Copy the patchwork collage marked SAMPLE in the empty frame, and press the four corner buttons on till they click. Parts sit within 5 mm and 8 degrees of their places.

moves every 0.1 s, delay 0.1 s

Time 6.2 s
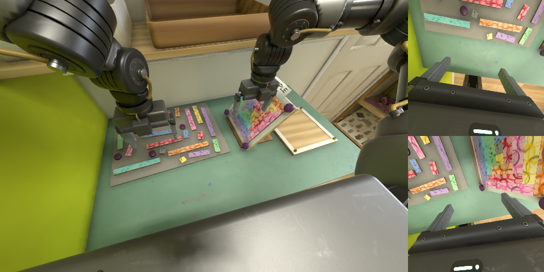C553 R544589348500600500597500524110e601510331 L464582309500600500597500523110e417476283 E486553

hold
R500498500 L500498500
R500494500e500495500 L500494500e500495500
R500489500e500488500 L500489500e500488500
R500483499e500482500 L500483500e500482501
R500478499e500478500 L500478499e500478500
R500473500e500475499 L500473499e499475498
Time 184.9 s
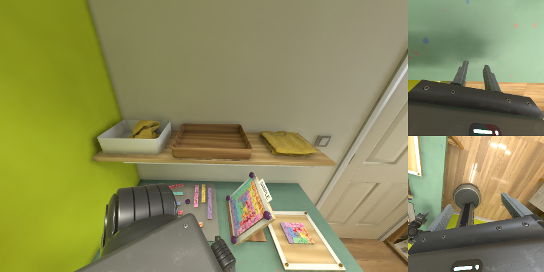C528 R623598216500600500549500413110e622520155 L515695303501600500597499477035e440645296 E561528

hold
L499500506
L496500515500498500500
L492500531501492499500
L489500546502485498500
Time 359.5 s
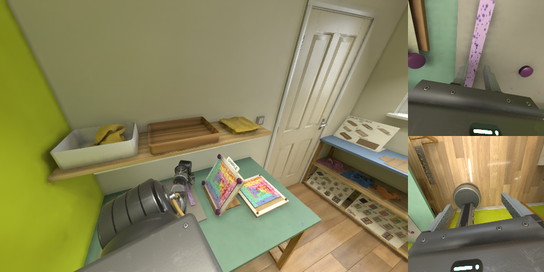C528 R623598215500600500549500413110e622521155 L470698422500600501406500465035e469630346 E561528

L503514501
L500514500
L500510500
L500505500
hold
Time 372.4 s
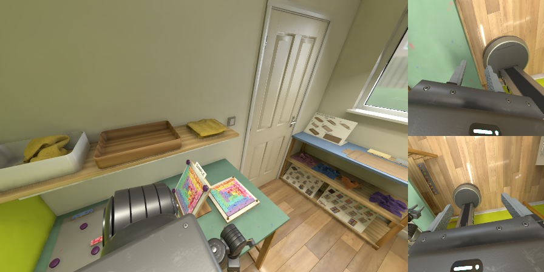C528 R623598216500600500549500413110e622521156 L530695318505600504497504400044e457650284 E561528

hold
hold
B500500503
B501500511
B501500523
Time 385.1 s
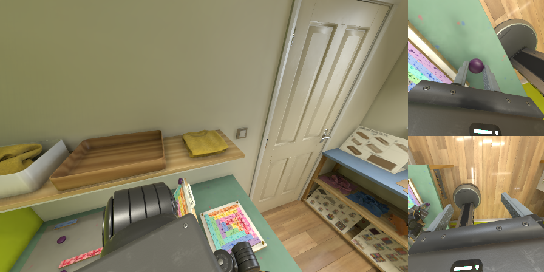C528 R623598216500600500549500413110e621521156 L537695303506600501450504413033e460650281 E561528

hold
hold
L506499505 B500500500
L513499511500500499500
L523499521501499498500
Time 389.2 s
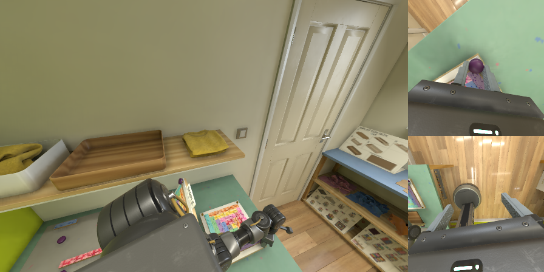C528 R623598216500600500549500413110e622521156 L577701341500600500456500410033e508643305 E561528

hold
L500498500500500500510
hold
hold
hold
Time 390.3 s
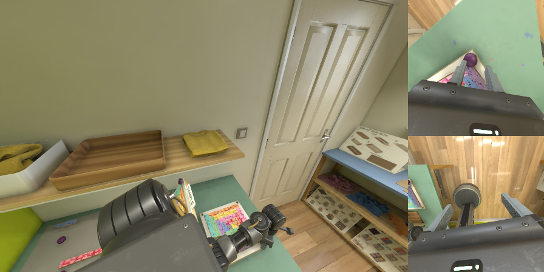C528 R623598216500600500549500413110e621521155 L573695336501600500454501411043e505644302 E561528

L462499455501511497500
L460501453501512498500
L461501454501512498500
L466501460500510499500
L471501466499507499500
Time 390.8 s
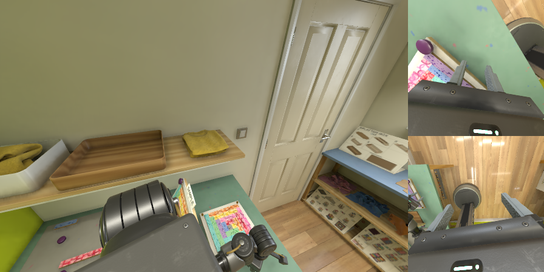C528 R623598216500600500549500413110e622521156 L555695315506600502439505421043e482651288 E561528

L479501475499504500500
L485500483
L493500492
L497501497
hold
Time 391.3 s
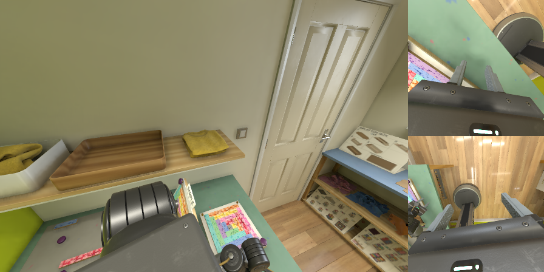C528 R623598216500600500549500413110e622521156 L547695305506600501435505424043e470651281 E561528

L500500500
hold
B497500504
B486500515
B472499530
R496498500 B457498545
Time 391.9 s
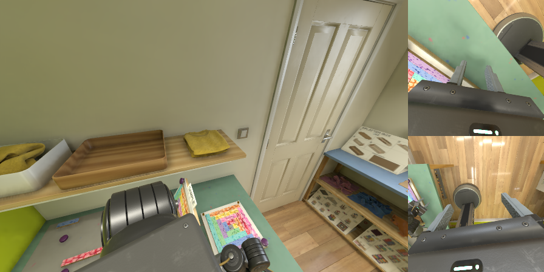C528 R622598215500600500549500413110e620521155 L546695305505600501435504424043e469651281 E561528

L494498499 B447497556
R493497500 B439497563
B436496567
B439497565
B445497559
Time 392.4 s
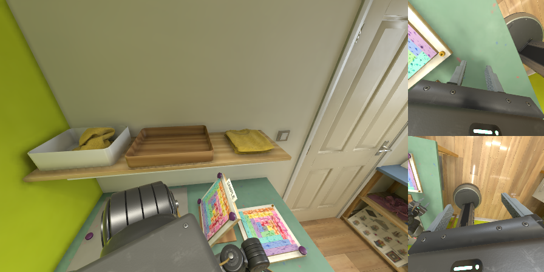C528 R623598216500600500549500413110e623521155 L547695305506600501435505424043e471651281 E561528

R503501499 B455498548
B468499535
R503501500 B483499517
hold
hold
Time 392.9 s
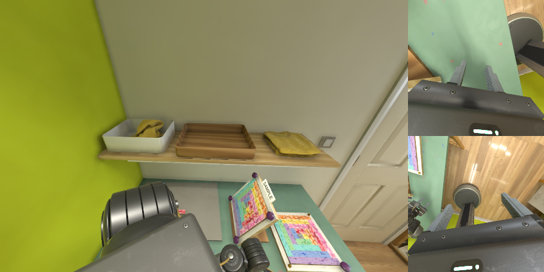C528 R623597216501600500549500413110e624521156 L547694305506600501435505424043e472651281 E561528

R504502500 L504501500
hold
hold
hold
hold
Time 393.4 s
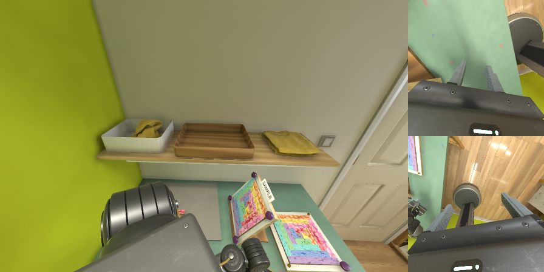C528 R623598216500600500549500413110e622521155 L546695305506600501435505424043e470651281 E561528

hold
hold
hold
L493500502
L486500505500499499500
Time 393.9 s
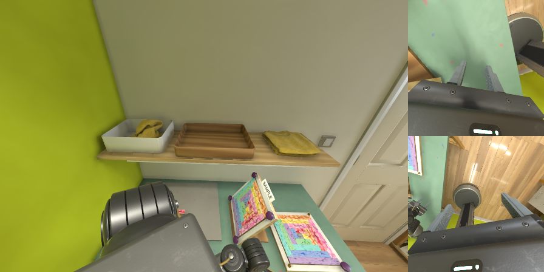C528 R623598216500600500549500413110e621521155 L546695305506600501435504424043e470651281 E561528

L471500511500494500500
L457500517500489502500
L442500524499482505500
L436500530498478505500
L437500539498475504500
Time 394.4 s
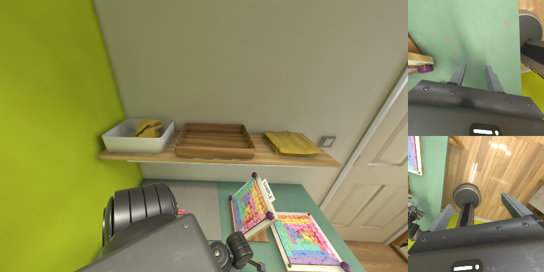C528 R623598216500600500549500413110e622521155 L530695312503600501446503416043e460650276 E561528

L442500548499474502500
L451500556500474501500
L457500562501474501500
L464500566501474501500
L467500569501474501500
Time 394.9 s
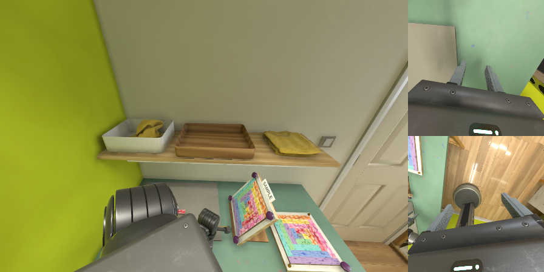C528 R623598216500600500549500413110e622521156 L506695333501600499482499402043e461649272 E561528

L468500570501474501500
L466499568501474501500
L459499563501474501500
L450499555500474500500
L440499540500474500500
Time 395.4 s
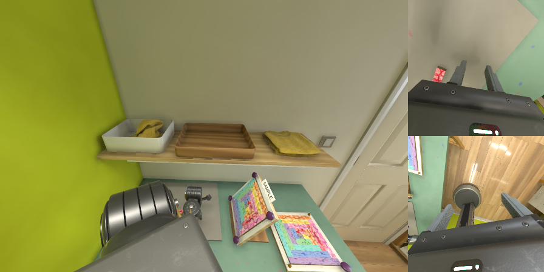C528 R623598216500600500549500413110e622521155 L486695368500600500530500405043e469651294 E561528

L432499526501474500500
L427499509501474501500
L428499496500475501500
L432499489500477501500
L439501487500480501500
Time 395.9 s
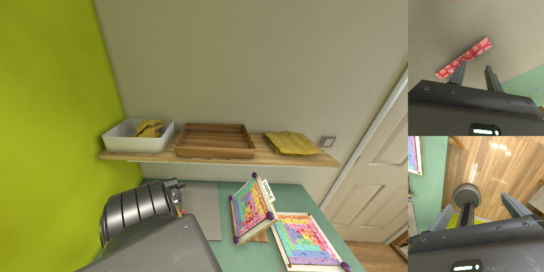C528 R623598216500600500549500413110e622521155 L454695379500600500568499427043e465649303 E561528

L451503489500487501500
L462505492500493501500
L475507495
L486508497
L495506499
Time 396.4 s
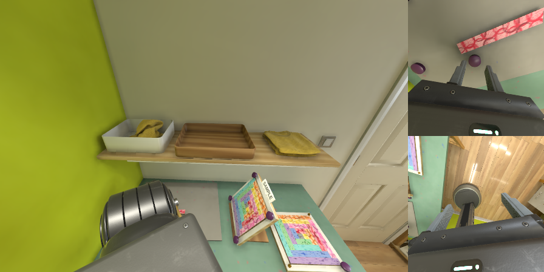C528 R623598216500600500549500413110e622521155 L431696374500600500582500442043e460649303 E561528

hold
L500500500
hold
hold
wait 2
L502504500
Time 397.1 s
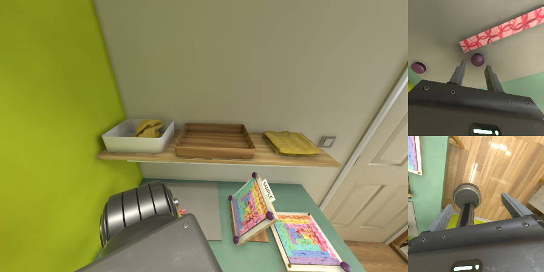C528 R623598216500600500549500413110e622521155 L429698374499600500581500442043e460649304 E561528

L504508500
L504514500
L502516500
L501515500
L500510500
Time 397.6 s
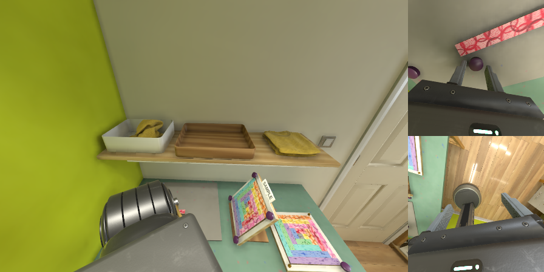C528 R623598216500600500549500413110e622521155 L430702374500600500581500442043e462649304 E561528

L500506500
hold
hold
hold
L500499500500500499482
hold
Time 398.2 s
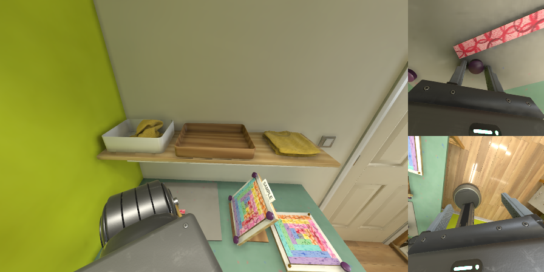C528 R623598216500600500549500413110e622521155 L430705374499600500581500442043e463649304 E561528

hold
hold
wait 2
L500494500500500500490
L503487500
L511479499500502500500
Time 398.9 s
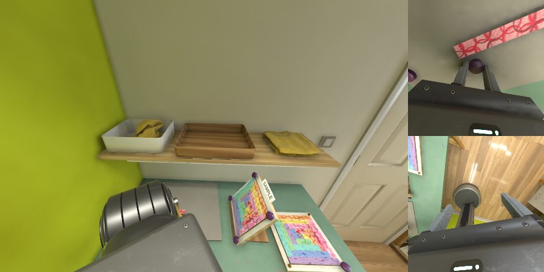C528 R623598216500600500549500413110e622521155 L430705374500600500581500442033e463649304 E561528

L521475499500504500500
L537479498500509500500
L551488498500514500500e503502487
L561495497500517500500
L563499495500518500500
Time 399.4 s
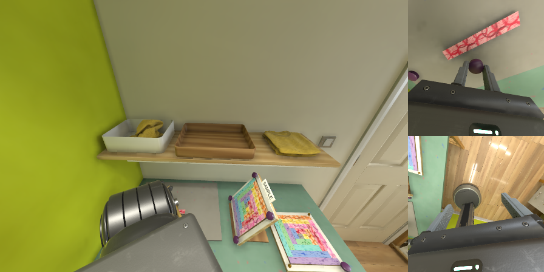C528 R623598216500600500549500413110e622521156 L444695373500600500574501433033e463650299 E561528

L563500491500519499500
L562500485499519499500
L560500478500519499500
L557501473500518499500
L554501467500518499500
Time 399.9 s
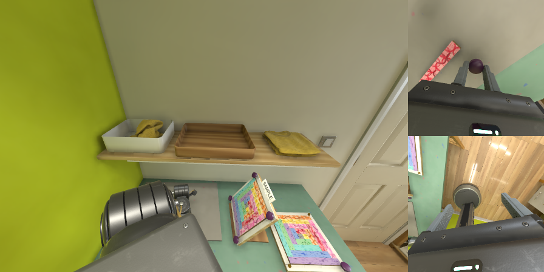C528 R623598216500600500549500413110e622521155 L474695367499600500550500413033e465651292 E561528

L552500463500519499500
L547500459501519499500
L544500456501519499500
L539500452502518498500
L535500448502518498500
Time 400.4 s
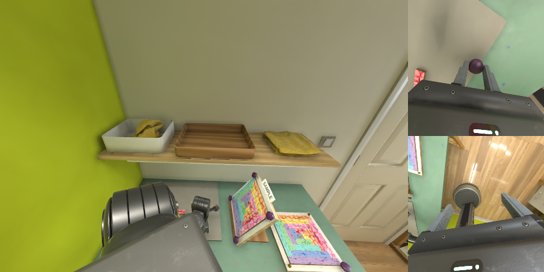C528 R623598216500600500549500413110e622521155 L499695348500600502520502402033e463651280 E561528

L530501443501519498500
L524501442500519499500
L519501443499517499500
L515500447498514500500
L512500455498510500500
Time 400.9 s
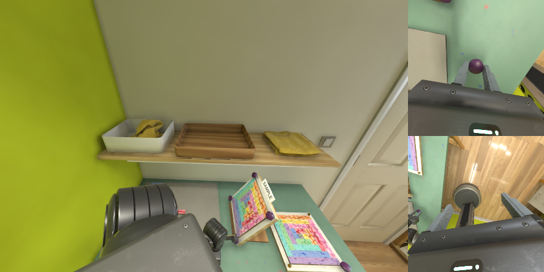C528 R623598216500600500549500413110e622521156 L513695321502600503490503401033e451648272 E561528

L509500464498506500500
L506501475498502501500
L504501484
L502501492499500501500
hold
